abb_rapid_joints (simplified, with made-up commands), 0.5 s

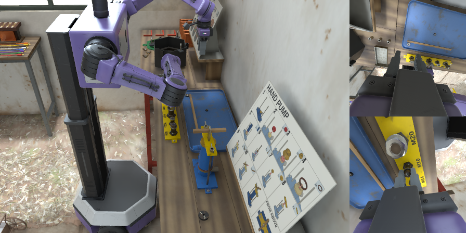R joints 71 13 80 106 -82 -98 -141, 333 47 59, 0 0 -100, -100 4 0, 16. L joints 115 48 70 106 -43 -101 91, 486 187 270, 0 0 -100, 9 -100 0, 36. Torso joints 809. Base. Camera 339 -1198 931, 1 79 -62, 100 0 2
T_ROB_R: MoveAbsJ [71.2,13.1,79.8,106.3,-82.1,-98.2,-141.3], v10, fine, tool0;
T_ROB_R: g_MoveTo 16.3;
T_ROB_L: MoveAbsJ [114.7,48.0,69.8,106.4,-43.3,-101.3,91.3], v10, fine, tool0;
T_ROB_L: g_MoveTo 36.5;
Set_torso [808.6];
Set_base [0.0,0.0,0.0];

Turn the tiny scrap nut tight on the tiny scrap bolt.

T_ROB_R: MoveAbsJ [72.1,12.9,79.2,106.3,-81.8,-97.5,-123.6], v10, fine, tool0;
T_ROB_R: g_MoveTo 0.0;
T_ROB_L: MoveAbsJ [114.8,48.0,69.8,106.3,-43.2,-101.4,91.3], v10, fine, tool0;
Set_base [0.1,0.0,0.0];
